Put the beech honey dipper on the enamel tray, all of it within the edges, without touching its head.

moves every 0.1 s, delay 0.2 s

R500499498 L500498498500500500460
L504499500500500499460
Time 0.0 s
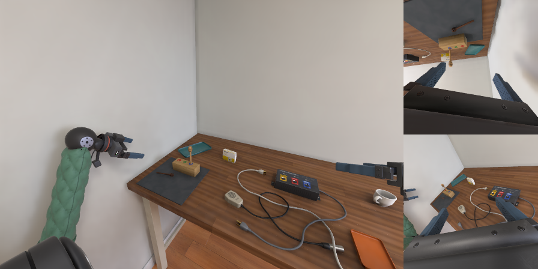C524 R599562336466541585594521527110e657640226 L425586406550553568434473570110e375665308

L509500502499501498460
L519504506498502497460
L530509509498502495478
L540515512498502494500
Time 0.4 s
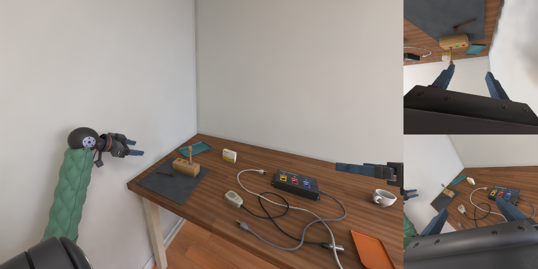C524 R599562336466541585594521527110e657640226 L427587407552553567434475571062e376665308

L546521514497503494500
R501498498 L547525515497503494500
L547526515497503494500
L547528516497503493500
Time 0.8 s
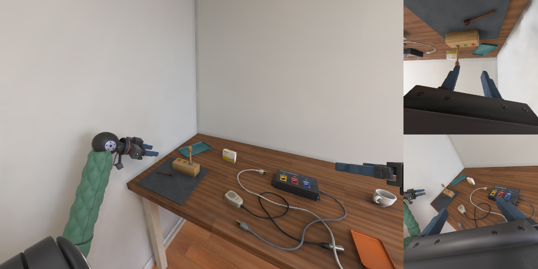C524 R599562336466541585594521527110e657640226 L445595413559551563435483574049e383668311

L545528517498503493500
L542527517498503494500e527513503
L537522517497503494500e524509505
L527516513497502494500e521507506
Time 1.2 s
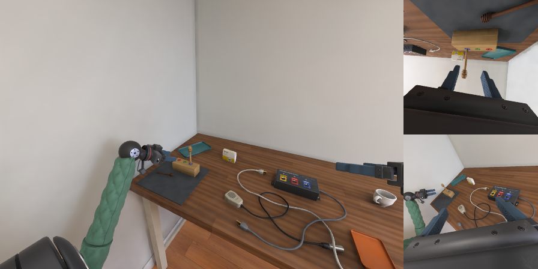C524 R599562336466541585594521527110e657640226 L464608421566548558437493578049e394675312

L517509509498501496500e516505504
L509504504499501498500e509502504
hold
hold
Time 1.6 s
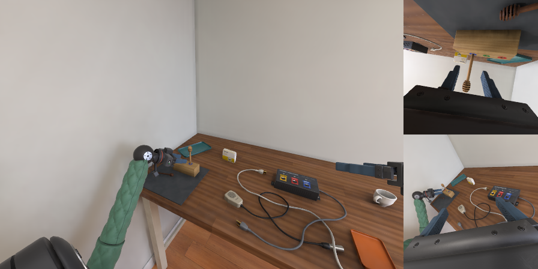C524 R599562335466541585594521527110e656640226 L475614426571545554439500579049e402678313

L500498499
R500499499
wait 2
L500497498
L500496497
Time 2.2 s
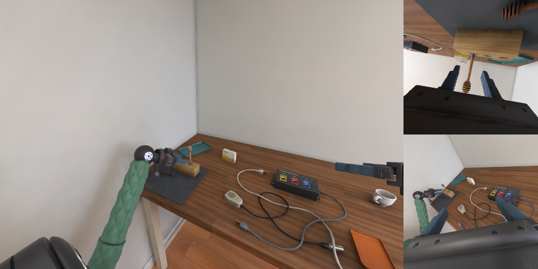C524 R599562336466541585594521527110e656640226 L475615427571545554439500580049e403678313

hold
hold
hold
L506503505501500500500
L513507510501500500496
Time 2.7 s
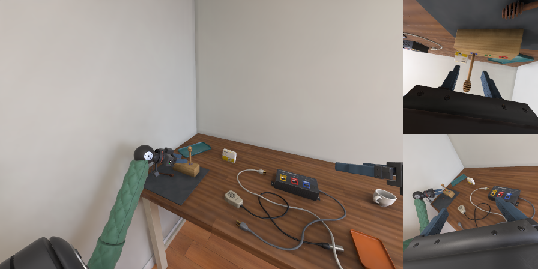C524 R599562336466541585594521527110e656640226 L475614426571545554439500580049e403678314

L517509513
L518510514500500500484
L515508511
L510504506
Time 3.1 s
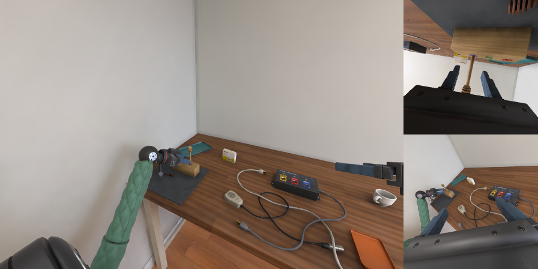C524 R599562336466541585594521527110e656640226 L479617431571545554439500580045e406678315

L505500501
hold
hold
L499499499500500500466
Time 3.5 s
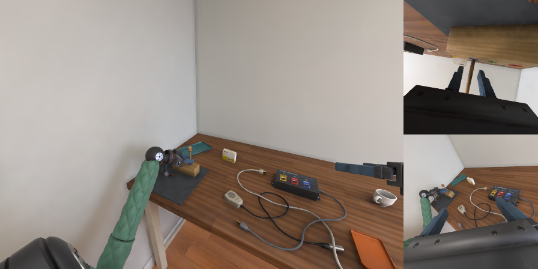C524 R599562335466541585594521527110e656640226 L484620434571545554440500580033e409679317

hold
L500498499
hold
hold
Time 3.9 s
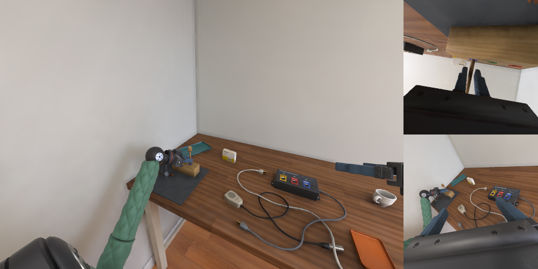C524 R599562335466541585594521527110e656640226 L484620434571545554440500580008e409679317

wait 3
L500494499
L500489499
L500483498
L500478498
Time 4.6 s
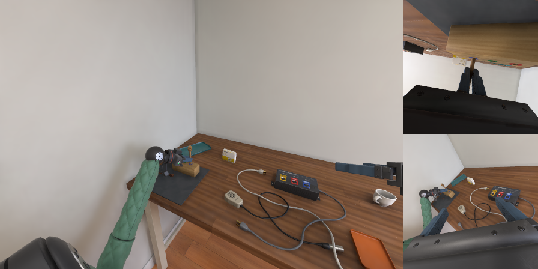C524 R599562336466541585594521527110e656640226 L484619434571545554440500580007e409679317

L500473499
L500471499501500500500
L501474499502502501500e495487520
L501479500504505503500e490485520
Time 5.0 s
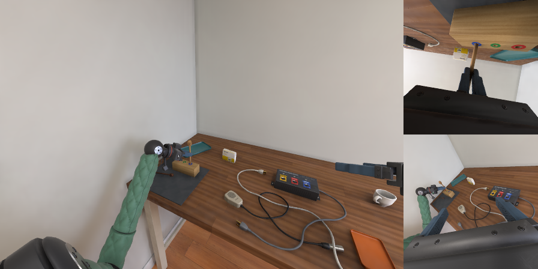C524 R599562335466541585594521527110e656640226 L484610434571545554439500580007e409676323

L500484502506509507500e486483520
L500489504508513509500
L501492507510515509500
L501495508510514509500
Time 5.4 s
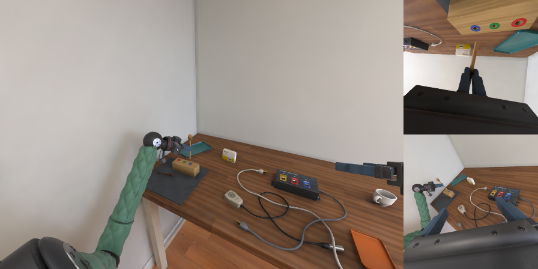C524 R599561335466541585594521527110e656640226 L484602435573546550448490585007e405670331

L501496509509514510500
L501497511509514510500
L501497513510514510500
L501498514510514510500
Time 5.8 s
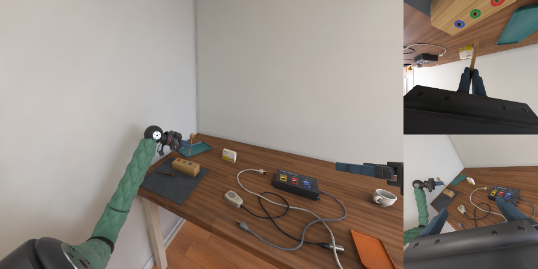C524 R599562335466541585594521527110e657640226 L485601440576551541470472591007e398661338

L501499515509514510500
L501500517509514510500
L501500518510514509500
L501500518510514509500
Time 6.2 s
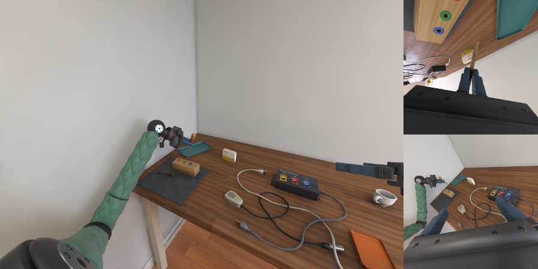C524 R599562335466541585594521527110e657640225 L485601446576557532495456590007e393652346

L502501518509514510500
L502502520509514510500
L501502521510514510500
L501503521510514510500
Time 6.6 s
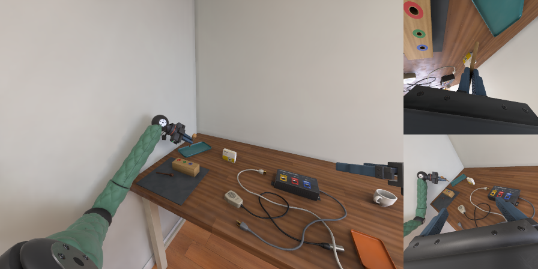C524 R599562335466541585594521527110e657640225 L486603455573563524521445581007e391643354

L501504521510514510500
L502504521510513510500
L501505521510513510500
L500500499500500500500
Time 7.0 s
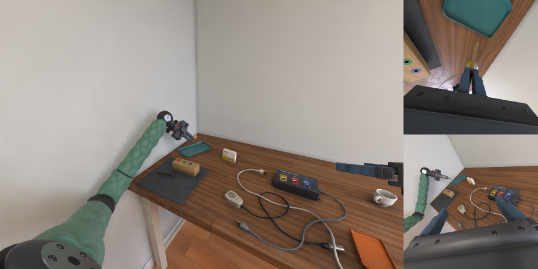C524 R599562335466541585594521527110e657640225 L486605465568571519545439565007e392633362

hold
hold
hold
hold
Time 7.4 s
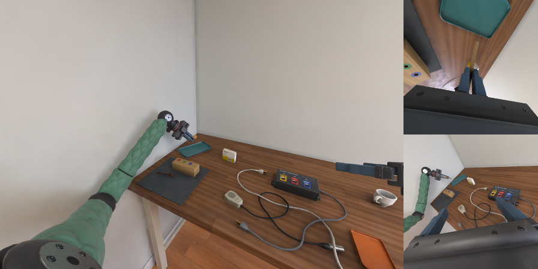C524 R598562335466541585594521527110e656640225 L486606465568571519546439565007e392632363

L507497497
L515497496
L525498495502503502500
L530500494504506504500
L529504495507509507500
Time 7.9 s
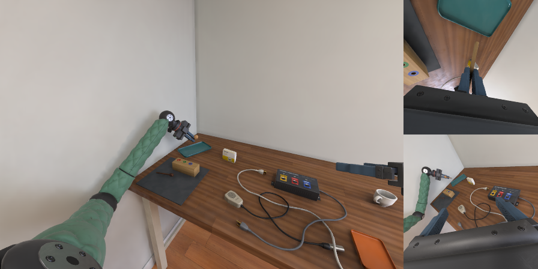C524 R599561335466541585594521527110e657640225 L489606465568571519546439565007e394633364

L524506497509512508500
L519507500509514509500
L515509504509514510500
L511510507510514510500
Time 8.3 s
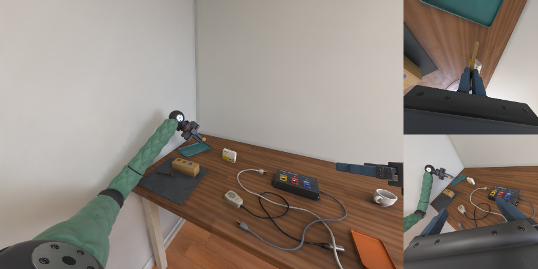C524 R599562335466541585594521527110e656640225 L501608463564575517559438553007e400631368

L509510509510514510500
L505510512509514510500
L503510514509514509500
L500511516510514509500
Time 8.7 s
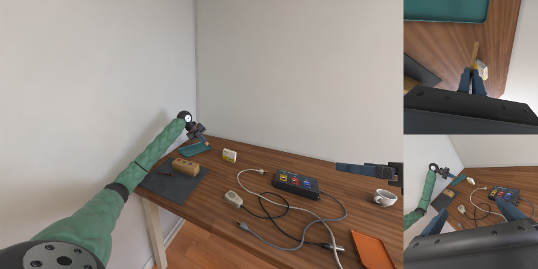C524 R599562335466541585594521527110e656640225 L506613467555582515577443530007e404626373

L497511518510514510500
L495510519510513510500
L493512520510513510500
L491513521510514510500
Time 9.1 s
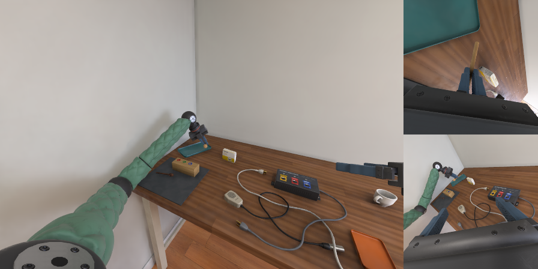C524 R598561335466541585594521527110e656639225 L506618474547587516588452505007e407622376

L490512522509514510500
L488512522509514510500
L487512522510514510500
L486512522510514509500
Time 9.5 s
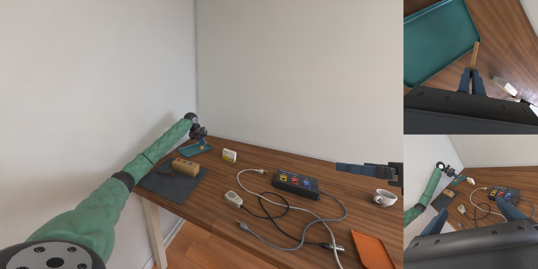C524 R598561335466541585594521527110e656639225 L503625484537591520592466480007e409617379

L485512522510514509500
L485512520510514510500
L486511517510513510500
L489509513508510508500
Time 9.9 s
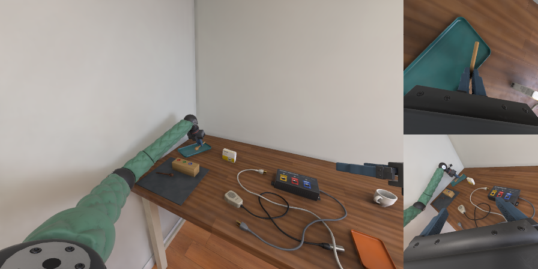C524 R598561335466541585594521527110e656639225 L497631494529592525589484457007e409614381

L492504508505507505500
L496501503
L499498500501501501500
hold
